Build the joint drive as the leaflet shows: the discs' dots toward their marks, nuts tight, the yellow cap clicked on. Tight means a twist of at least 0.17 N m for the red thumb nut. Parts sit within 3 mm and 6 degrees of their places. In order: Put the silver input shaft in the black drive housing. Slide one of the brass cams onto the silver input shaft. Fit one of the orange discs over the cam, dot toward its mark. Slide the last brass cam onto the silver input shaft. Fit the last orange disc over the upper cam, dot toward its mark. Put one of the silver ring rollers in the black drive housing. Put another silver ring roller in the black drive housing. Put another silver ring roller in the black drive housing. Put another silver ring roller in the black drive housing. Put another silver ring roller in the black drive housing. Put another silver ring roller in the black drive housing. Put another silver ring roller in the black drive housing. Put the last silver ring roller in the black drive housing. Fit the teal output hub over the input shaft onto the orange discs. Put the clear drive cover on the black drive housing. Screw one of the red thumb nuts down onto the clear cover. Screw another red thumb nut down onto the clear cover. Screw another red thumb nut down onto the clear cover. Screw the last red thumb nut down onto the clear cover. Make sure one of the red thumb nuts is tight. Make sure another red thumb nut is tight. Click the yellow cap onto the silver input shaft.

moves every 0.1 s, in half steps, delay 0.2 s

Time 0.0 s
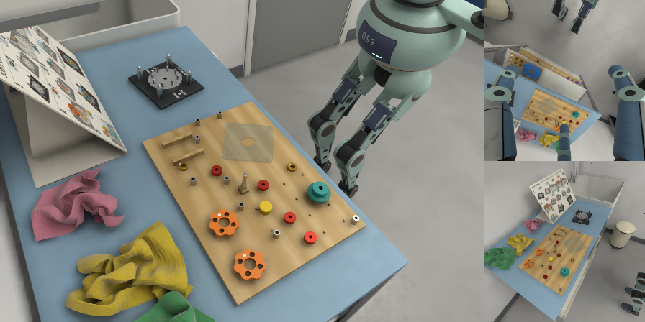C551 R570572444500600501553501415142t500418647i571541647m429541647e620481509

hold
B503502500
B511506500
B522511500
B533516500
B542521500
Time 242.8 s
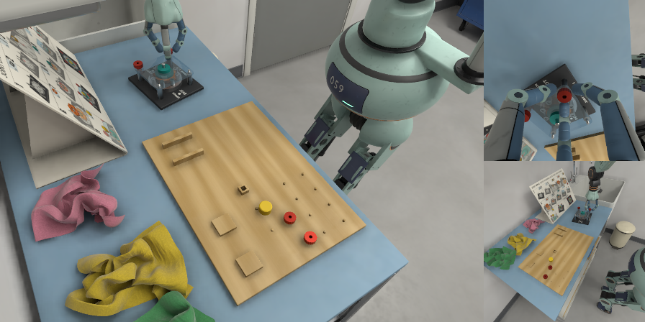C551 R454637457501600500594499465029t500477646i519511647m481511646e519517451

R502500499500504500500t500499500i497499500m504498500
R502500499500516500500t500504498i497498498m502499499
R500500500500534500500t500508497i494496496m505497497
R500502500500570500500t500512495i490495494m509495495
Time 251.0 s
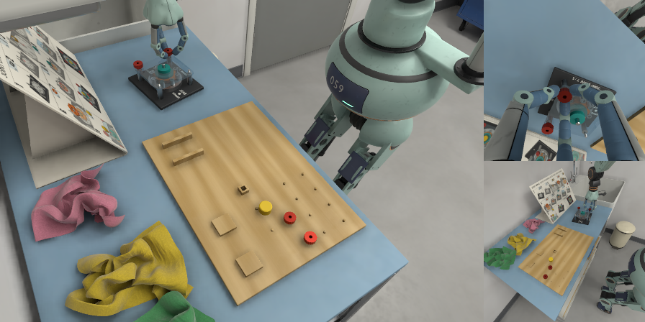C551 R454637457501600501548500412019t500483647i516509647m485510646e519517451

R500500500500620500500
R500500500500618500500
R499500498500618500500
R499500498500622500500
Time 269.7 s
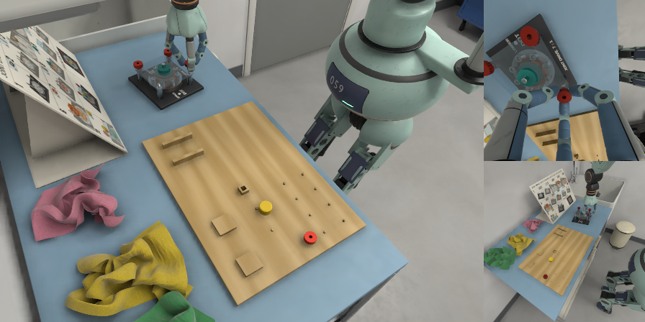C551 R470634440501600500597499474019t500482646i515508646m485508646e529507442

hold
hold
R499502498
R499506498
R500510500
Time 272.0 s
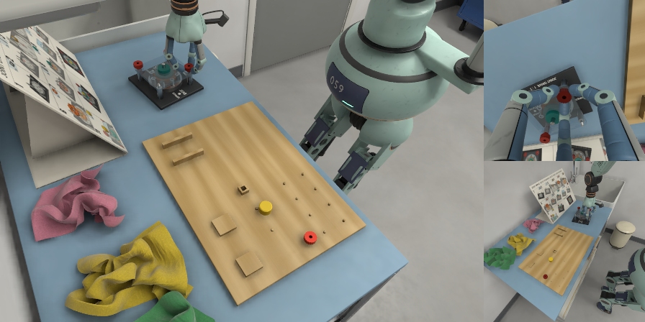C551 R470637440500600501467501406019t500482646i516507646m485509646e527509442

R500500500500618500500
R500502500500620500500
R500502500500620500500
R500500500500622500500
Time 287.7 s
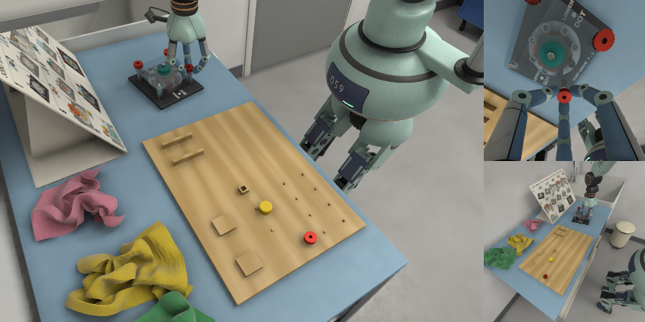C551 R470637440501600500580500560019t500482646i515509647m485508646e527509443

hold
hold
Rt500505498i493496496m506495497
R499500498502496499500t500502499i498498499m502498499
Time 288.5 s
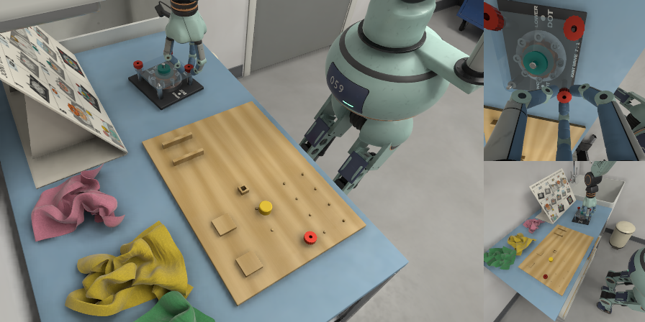C551 R470637440501600501594499535021t500481646i515510647m484508646e527509442

R500500500500382500500
R500500500500380500500i502501500m499501500
R501500502500380500500m499501500
R500500500500382500500t500499500i502500500
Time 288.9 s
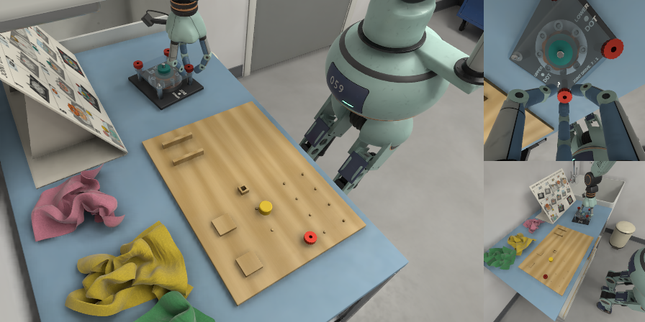C551 R470637440501600501552499586026t500478646i518511647m482510646e527509442

R500500500500382500500i501500500m499501500
R500500500500380500500
R500500500500382500500
R500500500500380500500
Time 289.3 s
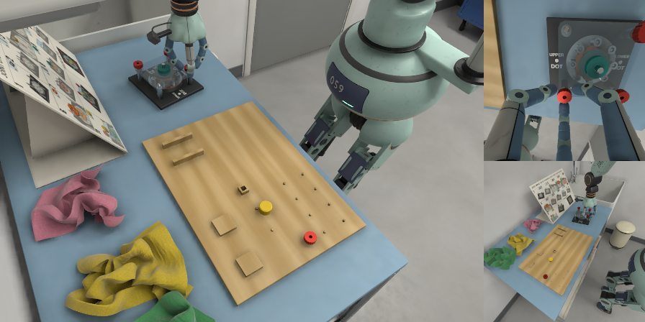C551 R470637440500600501465499594028t500478646i519511647m481511646e527509442

R500500500500380500500
R500500500499378498500
R500500500499382498500
R498500501500382500500
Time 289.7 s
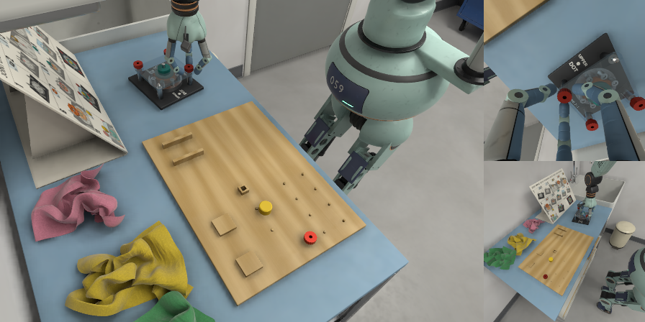C551 R470637440500600501405500531029t500478646i520511647m480511646e527509442

R500500500500380500500
R500500500500382500500
R500500500500380500500
R500500500500378500500
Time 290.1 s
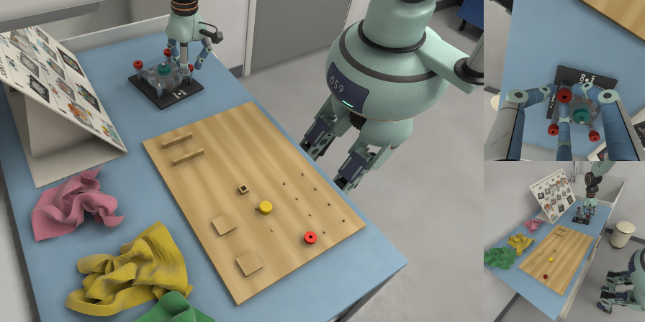C551 R470637440501600500416501445029t500478646i520511647m480511646e527509443

R500500500500382500500
R500500500500380500500
R500500500500380500500
R500500500500380500500
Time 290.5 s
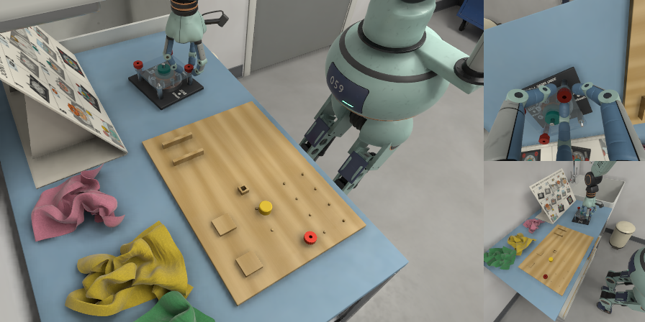C551 R470637440501600500490500401029t500478646i520511647m480511646e527509443

R500500500500380500500
R500500500501384502500
R500500500501406502500
R502500499500430500500
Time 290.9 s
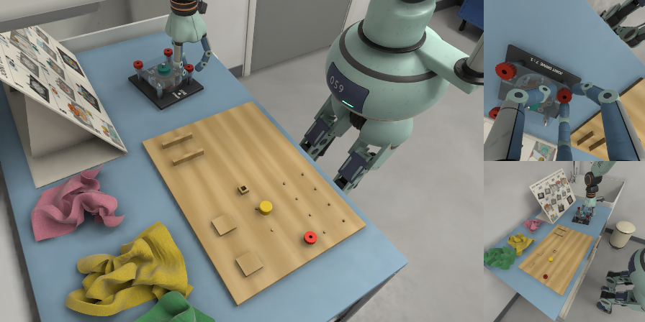C551 R470637440501600500572500430029t500478646i520511647m480511646e527509443

R500500500500462500500
hold
hold
hold
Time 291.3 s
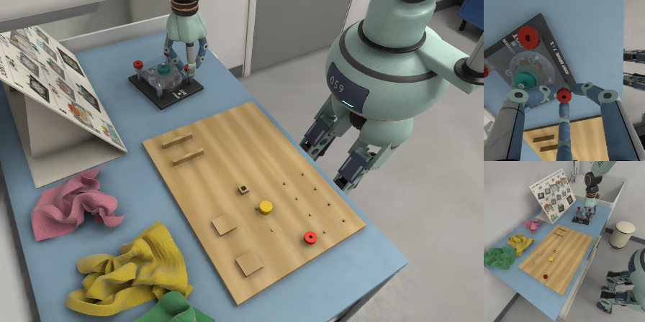C551 R470637440500600501597500477029t500478646i520511647m480511646e527509442

Rt500509500i496497500m504498500
hold
R500500500500502500500t500504500i496497500m504498500
R502500499500504500500t500498500i495498500m504498500
R502500499500516500500t500502499i498499499m501499499
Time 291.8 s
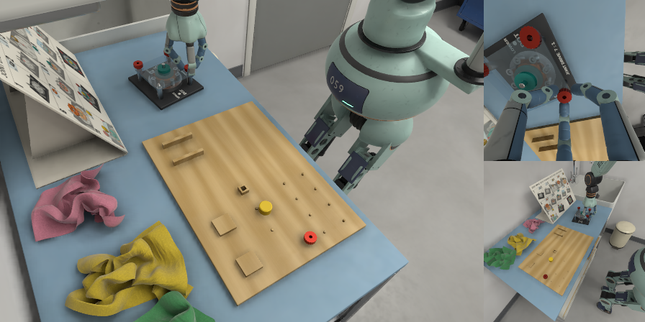C551 R470637440500600501597500477023t500482647i517510647m483510647e527509442

R500500500500534500500t500507498i495497497m504497498
R500502500500568500500t500511496i491495495m508496496
R500502500499602498500i490495495m509494496
R502500499499618498500
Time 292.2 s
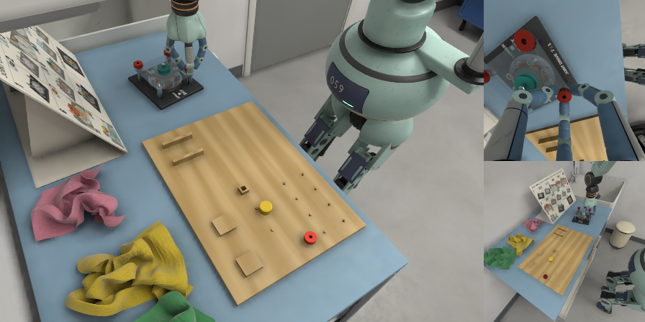C551 R470637440500600501593500464021t500482647i516509647m484509646e527509442

R502500499500620500500m507493496
R502500499500620500500
R500500500500620500500
R499500498500620500500
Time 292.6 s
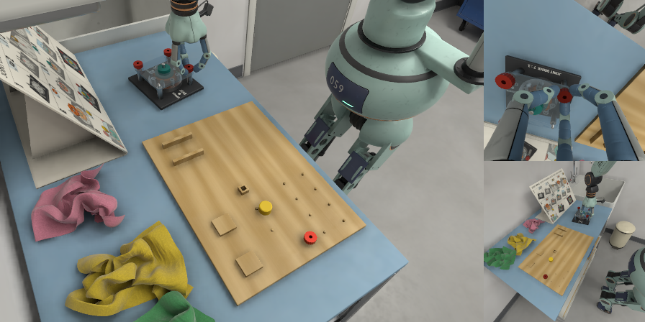C551 R470637440500600500538500408019t500483647i516508646m485509646e527509442

R499500498500620500500
R499500498500618500500
R499500498500620500500
R500500500500622500500
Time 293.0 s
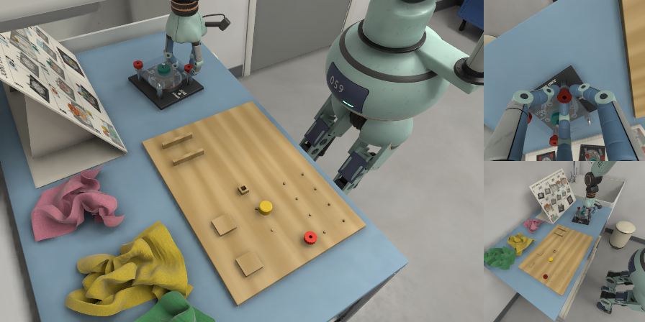C551 R470637440500600501452501413019t500483647i515509646m485509646e527509442

R500500500498622501500
R500500500498618501500i492494496
R500500500500618500500
R499500498500618500500
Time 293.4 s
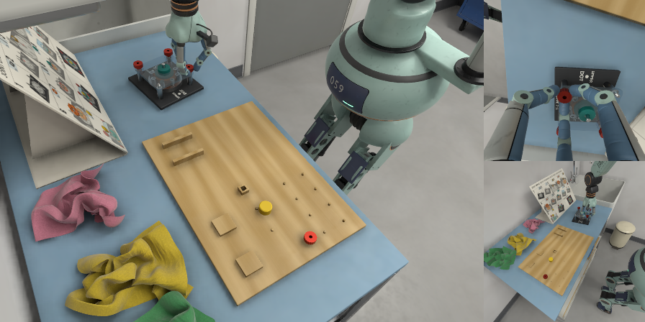C551 R470637440500600500401500484019t500483647i515509646m485509646e527509442

R499500498500620500500
R500500500500622500500
R500500500500620500500m507492496
R500500500500620500500
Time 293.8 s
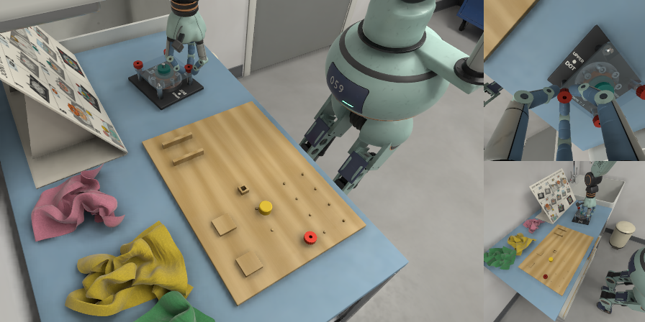C551 R470637440501600500426500567019t500483647i516508646m485509646e527509442

R500500500500620500500
R500500500500618500500
R500500500500620500500
R500500500500622500500
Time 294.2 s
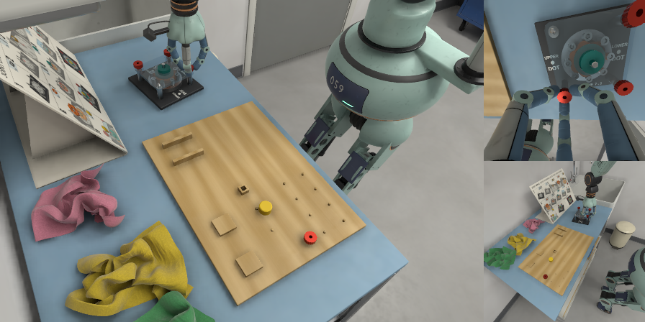C551 R470638440501600500505500600019t500483647i516508646m485509646e527509442

R500500500500616500500
R500500500500596500500
R500500500502570499500
R500500500502538499500
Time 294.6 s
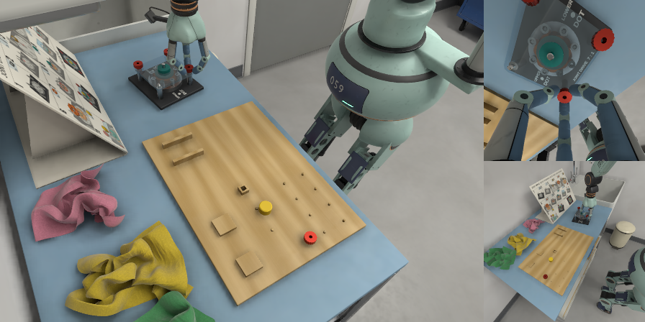C551 R470638440501600500581500558019t500483647i516508646m485509646e527509443

R500500500500514500500
hold
hold
R500500500500498500500t500505498i496497498m503496498
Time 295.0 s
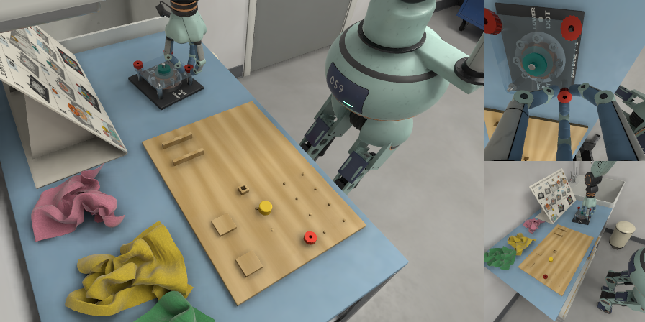C551 R470638440501600500596499529019t500483647i516508647m485509646e526509442

R500500500500496500500t500501500i500500501m501500500
R500500500500484500500t500498500i502501500m498501500
R500500500500466500500t500496500i504502500m496502500
R500500500500432500500t500496499
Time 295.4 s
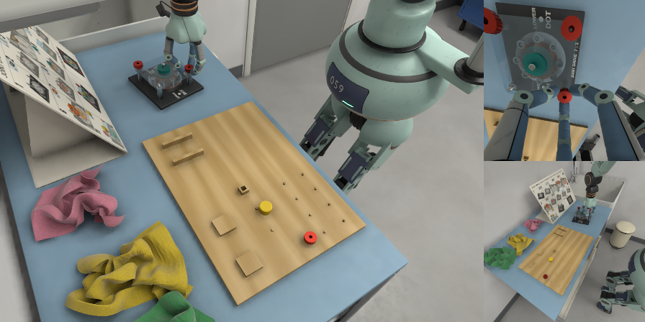C551 R470637440500600500595500530020t500483647i516509647m484509647e527509443

R500500500500398500500t500497500
R500500500500384500500t500498500i501501500
R500500500500380500500
R500500500500380500500
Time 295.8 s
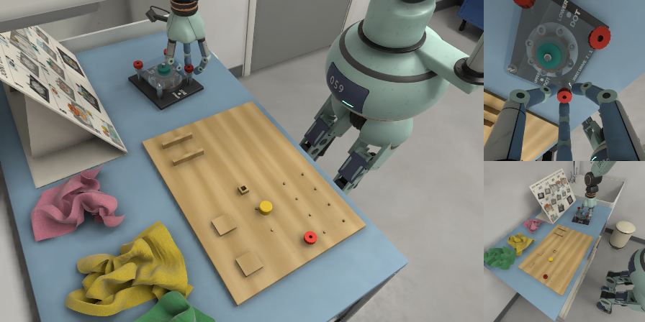C551 R470637440501600500571499571028t500478647i520510647m481511646e527509442

R500500500500380500500
R500500500500382500500
R500500500500382500500
R500500500500378500500
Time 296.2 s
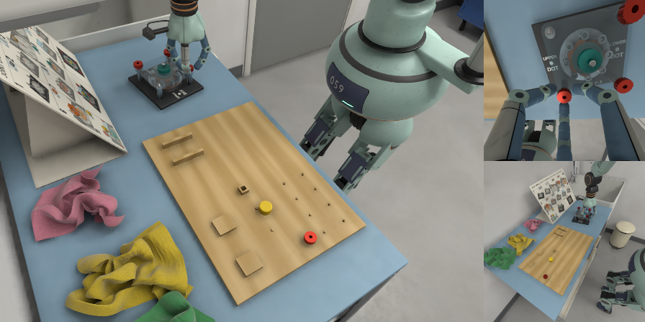C551 R470637440501600501488499599029t500477647i520511647m481511647e527509442

R500500500500378500500
R500500500500380500500
R500500500500380500500
R500500500500380500500
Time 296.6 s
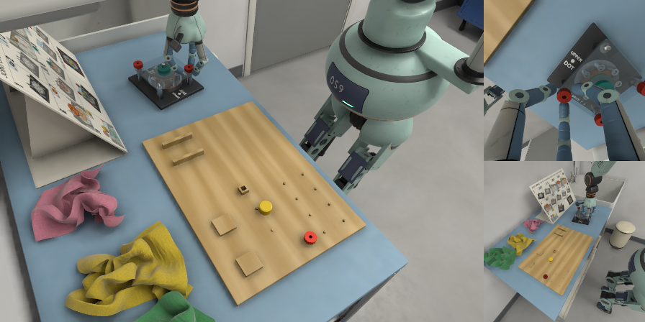C551 R470637440500600501415500553029t500477647i520511647m481511647e527509442

R500500500500382500500
R500500500500380500500
R500500500500378500500
R500500500502380499500
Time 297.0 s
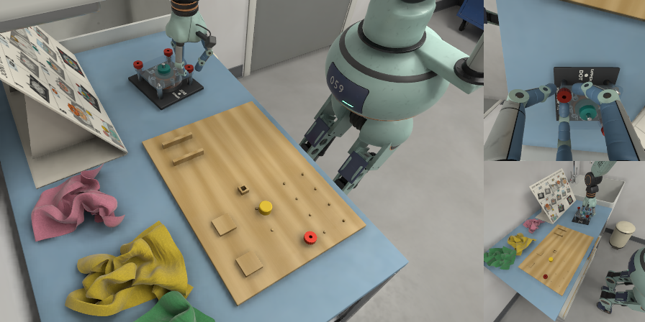C551 R470637440500600500405500467029t500477647i520511647m481511647e527509442

R500500500502380499500
R500502500500382500500
R500502500500380500500
R500500500500380500500
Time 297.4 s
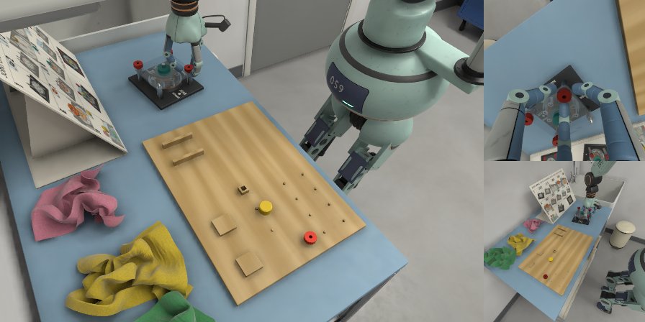C551 R470637440500600501467501406029t500477647i520511647m481511647e527509442

R500500500500378500500
R494500497499380503500
R487500493499386503500t500504499m503501500
R485500490501424502500t500504498m507501499
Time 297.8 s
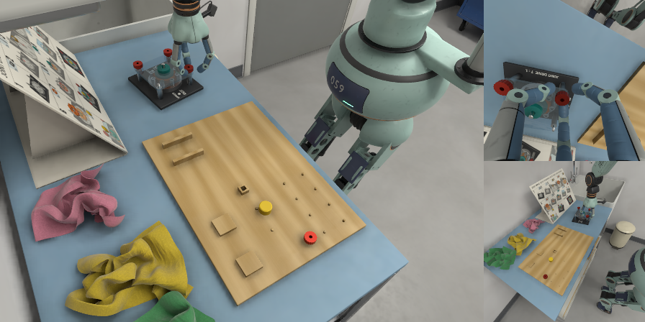C551 R471638441501600500553500415033t500475648i520511647m478511647e527509443

R492502493500466500500m508498499
Rm503499499
Rt500499501m501499500
Rt500499501
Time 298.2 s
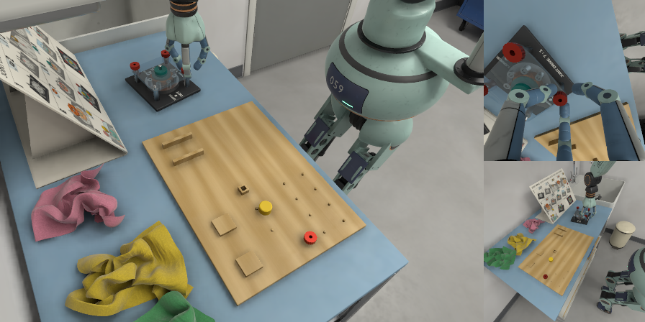C551 R469638439501600501590500456029t500478646i520511647m480512647e526509442

hold
Rt500505500i495497500
hold
Rt500506500i495497500
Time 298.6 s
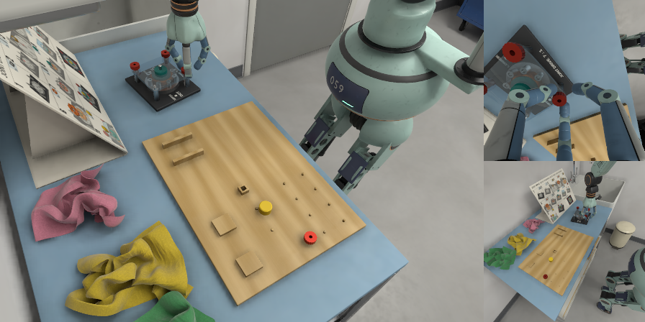C551 R470638440501600500590500456030t500478647i520511647m480512647e527509442

R500500500500502500500t500503498i496498497m506496497
R500500500500504500500t500509495i488494493m515490493
R500500500500516500500t500514492i482490489m522486488
R500500500500534500500t500511495i489494494m517489491
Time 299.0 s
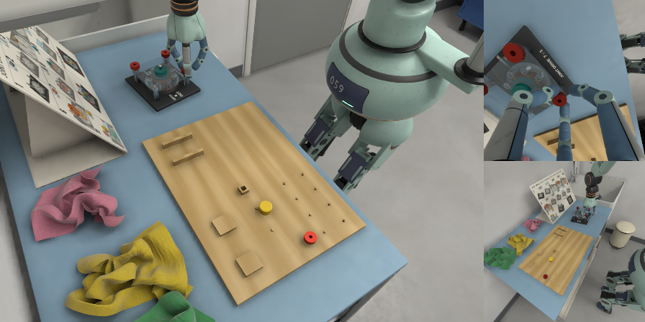C551 R470637440500600500590500456023t500482647i515508647m480512647e527509442

R501500502500568500500t500512494i493496496m518487490
R499498503500600500500t500513493i491496494m518484488
R499498503500618500500t500514492i489496492m519480486
R497498504500622500500t500512494i488497493m517477486
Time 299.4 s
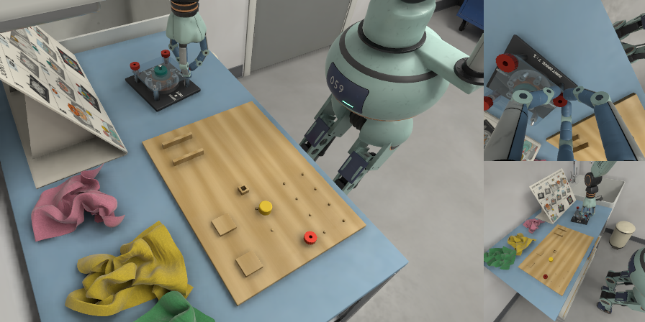C551 R470638440500600500574500433013t500485645i507503642m485515646e527509442

R495498503500620500500t500508496m513474487
R493496504500622500500t500510496i487499494m510472488
R493496504501624502500t500511495i486501493m508471488
R494498505501622502500t501513494i485501493m507471489
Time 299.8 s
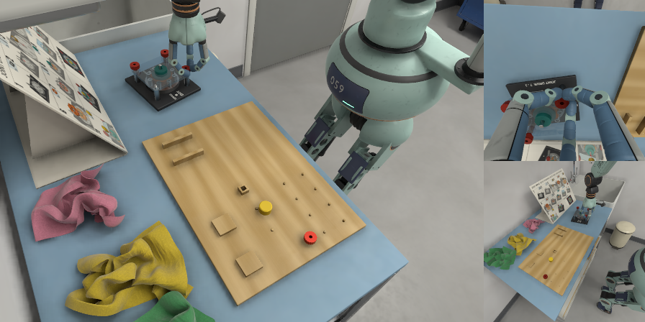C551 R471638439501600500497500400009t500488643i506500640m493518644e527509442

R494498505500620500500t501513493m504475491
R494498505500622500500t500511495i491496495m505490496
R497500506500622500500t500508496i493498497m503491497
R499500507500620500500t500507497i495499498m500492499
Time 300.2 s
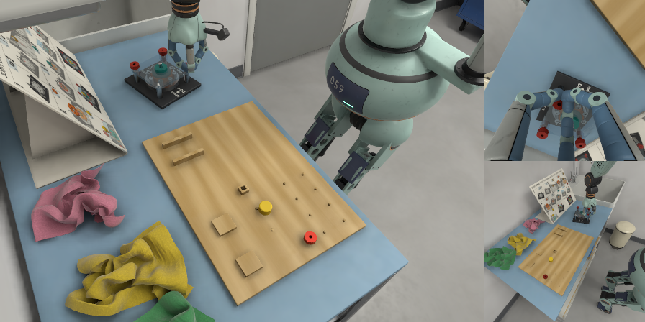C551 R470638439501600501419501441000t500491643i503500640m500507639e527509442

R501500506500622500500t500495502i509508506m486500507
R501502506500622500500t500495502
R502502508500622500500i508508506
R503504510500618500500m481500509
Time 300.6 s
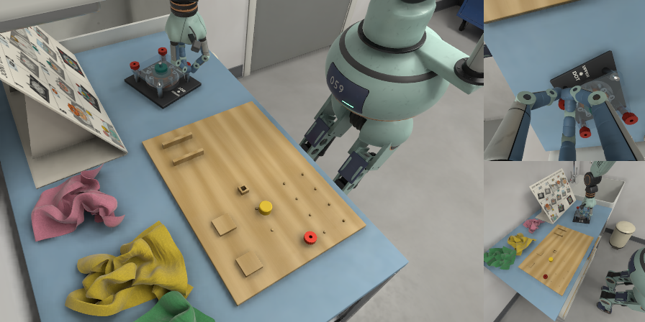C551 R470637439500600500404500527003t500488645i506498641m503509639e527509442

R505504509500594500500m477503510
R505502506499566498500m474508512
R505502506499556498500i498502499m471511512
R500504504500554500500m475513510
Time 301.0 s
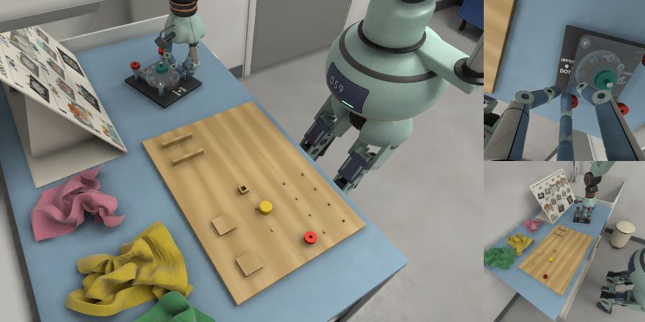C551 R469637439500600500452499588006t500485646i515506647m502500638e527509442

R499504503500552500500m494504502
R501502502500550500500i497504500m508499498
R502500504500552500500m512497497
R502500504500546500500i497506501m510497497
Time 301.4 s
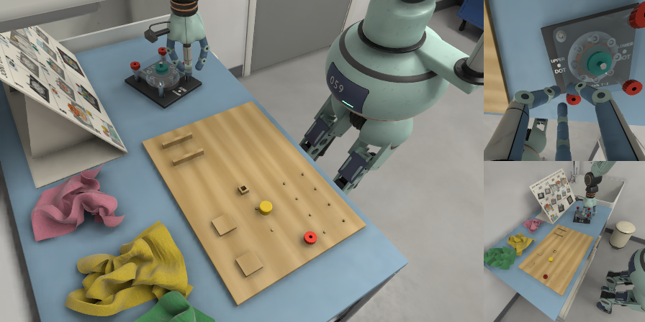C551 R469638440500600500490500600024t500485646i516503646m474511650e527509442

R504502503500530500500i496508501
Ri495510501
R505500504i495511501
Ri494512501
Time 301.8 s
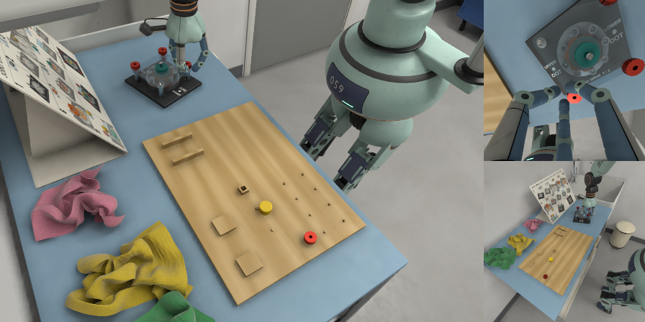C551 R469638439500600500521500598017t500485646i517500646m486508647e527509442

R505502504501504497500i494513500
R505502504501516497500i493514500
R506502503499528498500i492514500
R506502503500522500500i491515500
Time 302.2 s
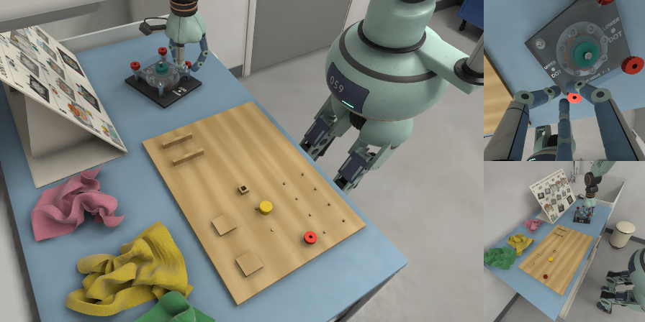C551 R469637439500600500522500597016t500485646i518501647m486508647e527509442

R507500505i490515500
Ri489516499
Ri488516498
Ri486516498
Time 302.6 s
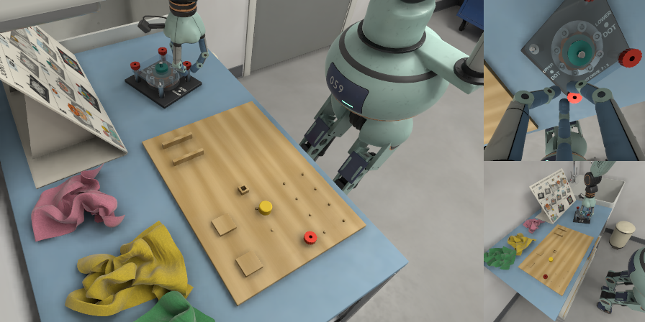C551 R469637439499600500535500594017t500485646i519502647m486508647e527509442

R509502504501512497500i485516497
R511502503501528497500i484516497
R511504503499526498500i482516496
Ri481515495
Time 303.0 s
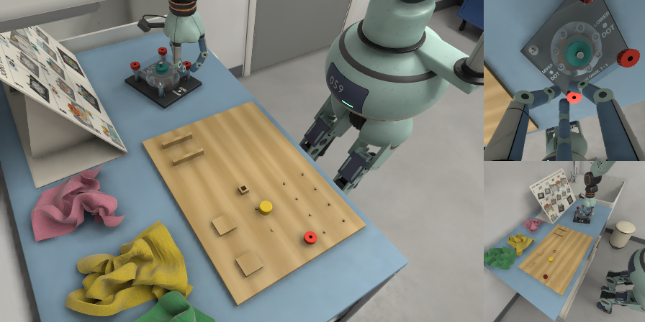C551 R468637439499600501537500593019t500485646i520505648m486508647e527509442

Ri479515495
Ri479515494
Rt500497500i480517494m498502500
Rt500490500i487521494m492505500
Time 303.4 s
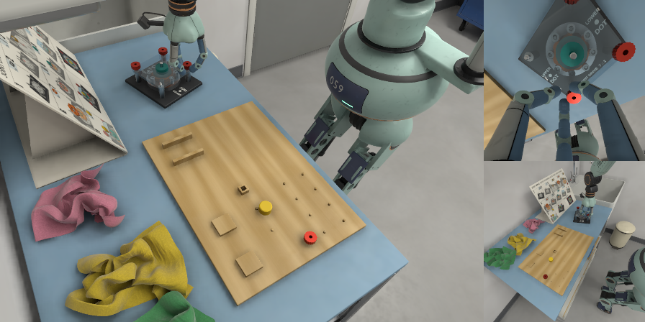C551 R468637440499600500547500588018t500485646i520506648m486508647e527509442

Ri488522493
Ri489520493
Ri486514493
Ri492501496
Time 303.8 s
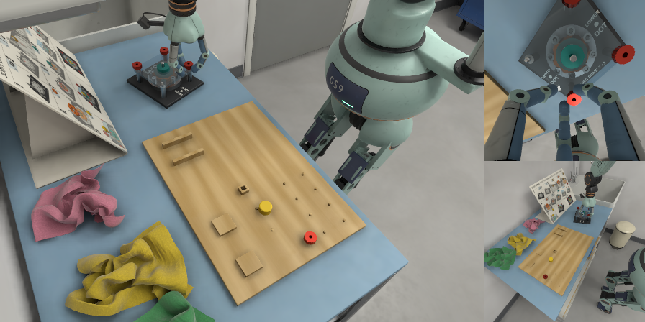C551 R468637440499600500547500588032t500477646i520518647m481511647e527509442

Ri505490502
R500500500i510486505
Ri511485505
Ri510485504
